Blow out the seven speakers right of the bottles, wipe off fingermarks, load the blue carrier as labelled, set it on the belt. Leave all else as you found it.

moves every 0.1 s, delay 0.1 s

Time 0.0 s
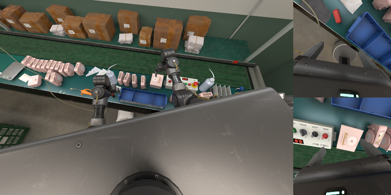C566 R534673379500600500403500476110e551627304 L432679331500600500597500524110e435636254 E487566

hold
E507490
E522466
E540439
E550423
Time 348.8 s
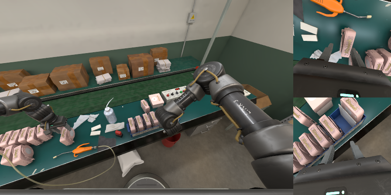C546 R535655337508584554599500485050e562555331 L361658323500600500405500469056e349557273 E500546

L492502500500499500500
hold
hold
hold
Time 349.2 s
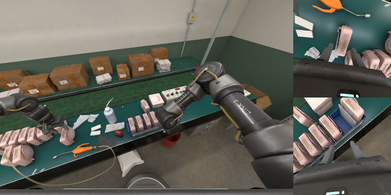C546 R535655337508584554599500485050e562555331 L357659323500600500406500465056e349557272 E500546

L500499500
hold
L500499501
hold
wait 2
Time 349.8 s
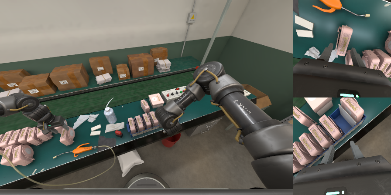C546 R535655337508584554599500485050e562555331 L357659324500600500406500465056e349557272 E500546

L500505499e499506499
L500511499
L500517499
L501518500
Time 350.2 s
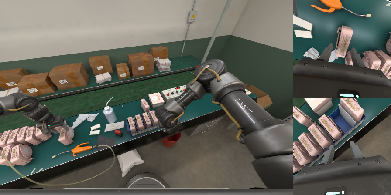C546 R535652337508584554599500485050e562553331 L357659324500600500406500465056e349556272 E500546

L501519499
L500514500
L500508500
hold
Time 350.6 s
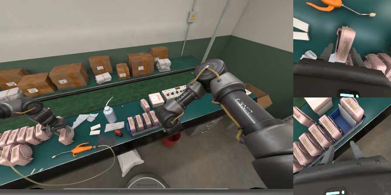C546 R535652337508584554599500485050e562553331 L357666323500600500406500465056e350560275 E500546

hold
hold
L500500500500500500494
hold
hold
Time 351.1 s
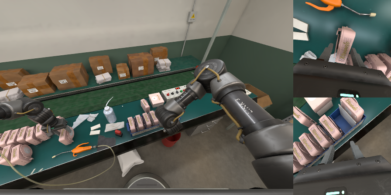C546 R535652337508584554599500485050e562553331 L357666323500600500406500465056e350560275 E500546

L500499500500500500494
hold
L501499500500500500494
L501500500
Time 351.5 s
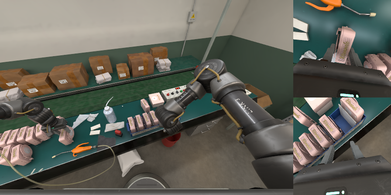C546 R535652337508584554599500485050e562553331 L357666323500600500406500465041e350560275 E500546

L500500500500500500494
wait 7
L500501500
hold
hold
L500495500
L500487500
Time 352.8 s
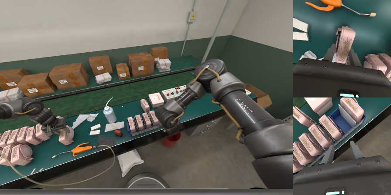C546 R535652337508584554599500485050e562553331 L357666323500600500406500465041e350560275 E500546

L501472501
L501459499
L501448500
L501444499
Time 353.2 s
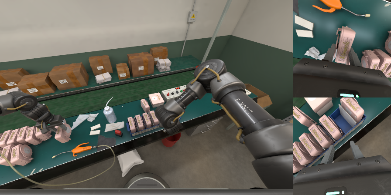C546 R535652337508584554599500485050e562553330 L357654323500600500406500465041e349556271 E500546

L500443500e496478490
L500442500e498472492
L500442501500500500500e500469495
L501442500e501469495
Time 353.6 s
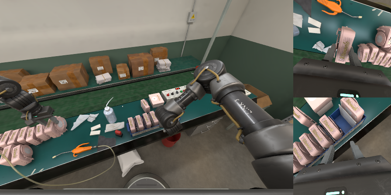C546 R535653337508584554599500485050e562553330 L358631323500600500406500465041e347548267 E500546

L501446500e503465496
L501452499e506462498
L500465500e506469499
L500477500e505479500
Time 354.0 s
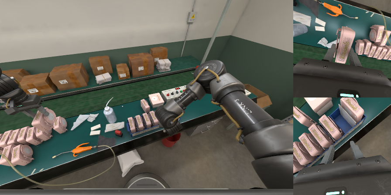C546 R535653337508584554599500485050e562554331 L358611323500600500406500465041e348534265 E500546

L500489500
hold
hold
hold
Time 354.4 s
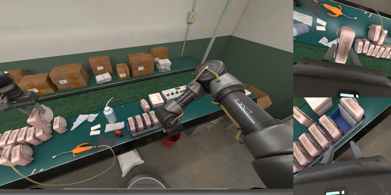C546 R535653337508584554599500485050e562554331 L358607323500600500406500465041e349529265 E500546

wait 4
L501499500
hold
hold
hold
B497500497
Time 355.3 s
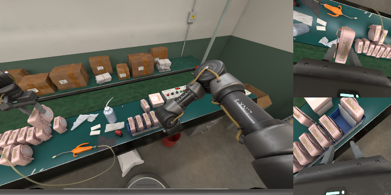C546 R535653337508584554599500485050e562554331 L358607324500600500406500465041e349529265 E500546

B489500488
B478500475
B466501462
R503498496 L503496496 B456502450
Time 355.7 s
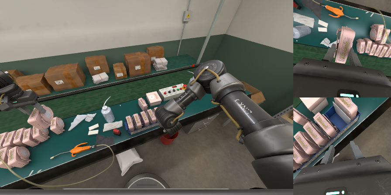C546 R535653337508584553599500485050e561553332 L358608323500600500406500465041e349529263 E500546

L503496497 B448503441
R502499498 L502498499 B441503435
B436504430
B434504428
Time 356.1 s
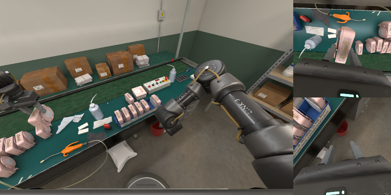C546 R535653337508584554599500485050e559553335 L358607324500600500406500465041e348529264 E500546

R500499499 L500499499 B433505426
B435504429
B440504435
B446503442
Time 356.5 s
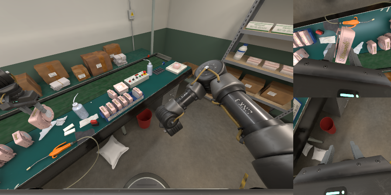C546 R535653337508584554599500485050e559554336 L358607324500600500406500465041e348529266 E500546

B454503450
R498500501 L498501501 B464502461
B475501474
R499501502 L499500501 B486501487
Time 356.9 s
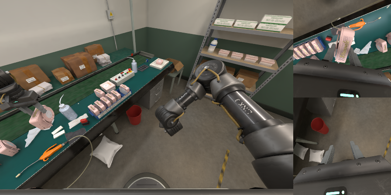C546 R535653337508584554599500485050e561554333 L358607324500600500406500466041e349529266 E500546

R498502503 L498501501 B498501493
B511501488
R499501502 B524500476
R502502502 L502500505 B535499461
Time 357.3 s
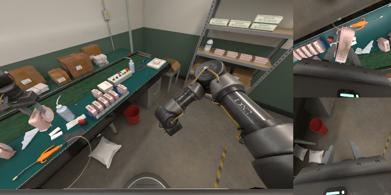C546 R535653338508584554599500485050e562554331 L358607324500600501406501465041e349529264 E500546

B545498450
L504499505 B553498443
R502501502 B559497438
B565496432
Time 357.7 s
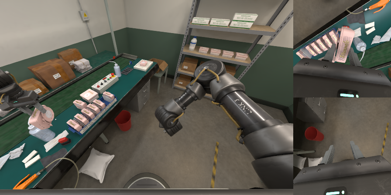C546 R535653337508584554599500485050e560554328 L358607324500600500406500465041e348529258 E500546

B566496430
R502501501 B566496432
B563496434
B558496439
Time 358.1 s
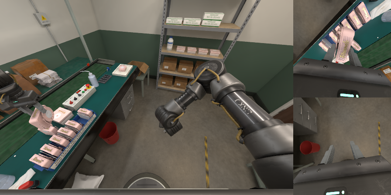C546 R535653337508584554599500485050e560554328 L358607324500600500406500466041e349529257 E500546

B551497446
B543497457
B532498469
B520499481
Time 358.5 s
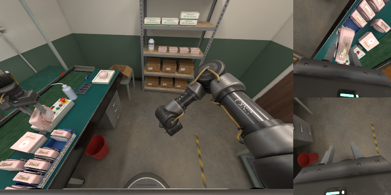C546 R535653337508584553599500485050e561553328 L358607324500600499406500465041e349529260 E500546

R499498497 L499498494 B509499494
R498497497 L498498494 B503499504
B504499513
R499499499 B508499521
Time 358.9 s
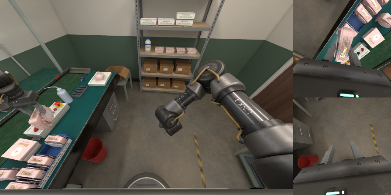C546 R535653337508584554599500485050e563554330 L358607324500600500406500465041e349529266 E500546

L500501502 B513499530
L500501502 B517499540
R499500501 B520500549
B522500557
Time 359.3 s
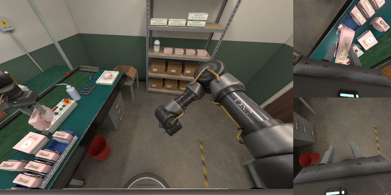C546 R534653337508584554599500485050e564554328 L357607323500600500406500465041e350529266 E500546

R498499499 L498499497 B525501563
B528501570
B530501576
B532502580
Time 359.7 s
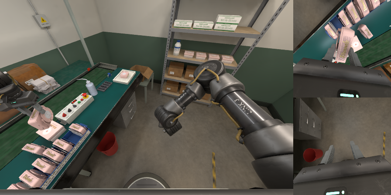C546 R534653338508584554599500485050e565554328 L357607323500600500406500465041e350529267 E500546

B534502585
B534503586
R499499499 B535503588
B535503588
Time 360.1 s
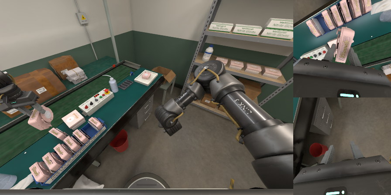C546 R534653337508584554599500485050e566554326 L357607323500600500406500465041e350529267 E500546

L500499499 B536503587
B536503587
B535503584
B533503581
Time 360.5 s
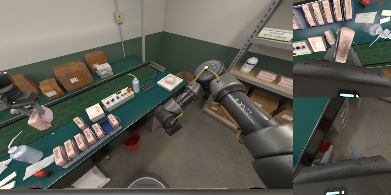C546 R534653337508584554599500485050e565554327 L357607323500600500406500465041e350529267 E500546

B531503576
B529503569
B527503563
L501499500 B524502555
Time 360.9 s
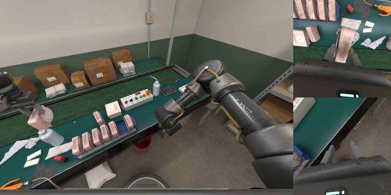C546 R534653337508584554599500485050e565554328 L357607323500600500406500465041e350529266 E500546

B521502548
R501500499 L502499500 B518502541
B514502533
L501498500 B510502523
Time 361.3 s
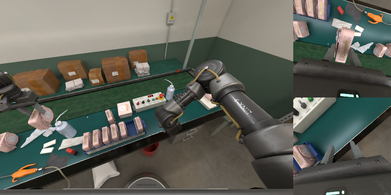C546 R534653337508584554599500485050e564554329 L358607323500600500406500465041e350529265 E500546

R502499499 B507501515
R503499499 L502498501 B504501507
hold
hold
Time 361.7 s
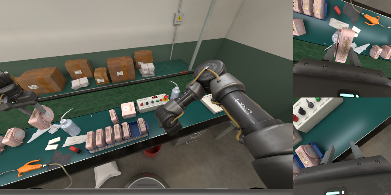C546 R535653337508584554599500485050e562554330 L358607324500600500406500466041e349529264 E500546

hold
hold
hold
hold
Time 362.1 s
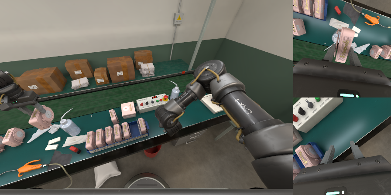C546 R535653337508584554599500485050e563554331 L358607324500600500406500465041e349529265 E500546

hold
hold
R507500500 L507501500 B500500500
R515500500 L516503501
R527500500 L530507503
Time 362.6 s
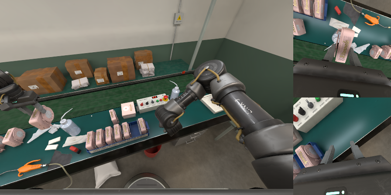C546 R536653337508584554599500485050e563554331 L359607324500600500406500465041e349529265 E500546

R535500500 L543509505
R532500500 L553512505500501500500
R523500500 L558513505e515492527
R511500500 L558514505
